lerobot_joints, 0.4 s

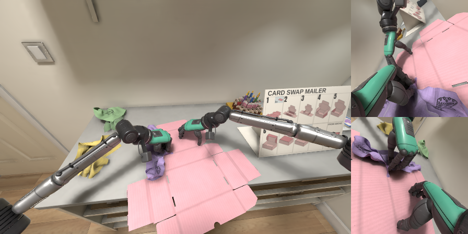R joints 78 54 -88 101 85 -42 -16, 509 -125 16, 1 0 -100, 52 86 1, 80, tips 17 -2 124, 21 94 125, 5 91 124, -12 94 122, -27 95 107. L joints 43 35 -51 111 55 -63 -8, 452 2 25, 4 -6 -100, -45 89 -8, 0, tips 15 -37 122, 22 -53 126, 3 -48 126, -13 -48 122, -28 -49 109. Torso joints 230. Base. Head -6 33. Camera 147 -10 489, 75 -8 -66, -10 -99 1
{"right_j1.pos": 78.0, "right_j2.pos": 54.4, "right_j3.pos": -87.7, "right_j4.pos": 101.4, "right_j5.pos": 84.8, "right_j6.pos": -42.0, "right_j7.pos": -15.7, "right_grip.pos": 83, "right_thumb_x.pos": 17.1, "right_thumb_y.pos": -2.4, "right_thumb_z.pos": 124.3, "right_index_x.pos": 21.1, "right_index_y.pos": 93.9, "right_index_z.pos": 125.2, "right_middle_x.pos": 4.9, "right_middle_y.pos": 91.4, "right_middle_z.pos": 124.3, "right_ring_x.pos": -12.4, "right_ring_y.pos": 93.9, "right_ring_z.pos": 121.9, "right_little_x.pos": -27.5, "right_little_y.pos": 94.9, "right_little_z.pos": 107.0, "left_j1.pos": 43.1, "left_j2.pos": 34.6, "left_j3.pos": -51.1, "left_j4.pos": 111.0, "left_j5.pos": 54.6, "left_j6.pos": -62.9, "left_j7.pos": -8.2, "left_grip.pos": 0, "left_thumb_x.pos": 14.8, "left_thumb_y.pos": -37.3, "left_thumb_z.pos": 122.1, "left_index_x.pos": 21.9, "left_index_y.pos": -52.5, "left_index_z.pos": 126.3, "left_middle_x.pos": 2.8, "left_middle_y.pos": -48.3, "left_middle_z.pos": 125.9, "left_ring_x.pos": -12.8, "left_ring_y.pos": -47.7, "left_ring_z.pos": 122.1, "left_little_x.pos": -27.9, "left_little_y.pos": -49.1, "left_little_z.pos": 109.4, "t1.pos": 230.2, "forward.pos": 0.0, "left.pos": 0.0, "turn_left.pos": 0.0, "pan.pos": -5.8, "tilt.pos": 33.2}

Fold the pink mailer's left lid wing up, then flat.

{"right_j1.pos": 76.7, "right_j2.pos": 53.7, "right_j3.pos": -88.4, "right_j4.pos": 99.6, "right_j5.pos": 84.7, "right_j6.pos": -40.9, "right_j7.pos": -16.8, "right_grip.pos": 80, "right_thumb_x.pos": 14.6, "right_thumb_y.pos": 1.5, "right_thumb_z.pos": 124.8, "right_index_x.pos": 20.3, "right_index_y.pos": 93.3, "right_index_z.pos": 125.3, "right_middle_x.pos": 3.7, "right_middle_y.pos": 92.6, "right_middle_z.pos": 125.4, "right_ring_x.pos": -12.4, "right_ring_y.pos": 94.1, "right_ring_z.pos": 121.9, "right_little_x.pos": -27.4, "right_little_y.pos": 94.8, "right_little_z.pos": 107.0, "left_j1.pos": 42.9, "left_j2.pos": 35.5, "left_j3.pos": -50.7, "left_j4.pos": 111.0, "left_j5.pos": 55.7, "left_j6.pos": -63.1, "left_j7.pos": -9.0, "left_grip.pos": 0, "left_thumb_x.pos": 19.5, "left_thumb_y.pos": -69.8, "left_thumb_z.pos": 104.6, "left_index_x.pos": 18.4, "left_index_y.pos": -24.3, "left_index_z.pos": 112.1, "left_middle_x.pos": 5.7, "left_middle_y.pos": -35.0, "left_middle_z.pos": 118.3, "left_ring_x.pos": -12.7, "left_ring_y.pos": -48.1, "left_ring_z.pos": 121.8, "left_little_x.pos": -27.9, "left_little_y.pos": -49.1, "left_little_z.pos": 109.4, "t1.pos": 229.4, "forward.pos": 0.0, "left.pos": -0.1, "turn_left.pos": 0.0, "pan.pos": -5.7, "tilt.pos": 33.2}
